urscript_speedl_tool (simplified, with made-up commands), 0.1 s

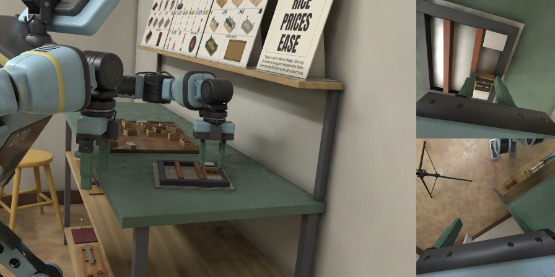R -202 292 904, 0 100 0, 5 0 100, 110. L 38 361 1304, 1 100 0, 99 -1 15, 41. Base. Camera 410, 2 22 98, 100 -8 0

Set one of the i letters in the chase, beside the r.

right: speedl(in_tool([0.000, 0.000, 0.000, 0.00, 0.00, 0.00]), a=5)
right: rq_move(0)
left: speedl(in_tool([-0.005, 0.008, 0.019, 0.00, 0.00, 0.00]), a=5)
left: rq_move(184)
set_base([0.000, 0.000, 0.00])
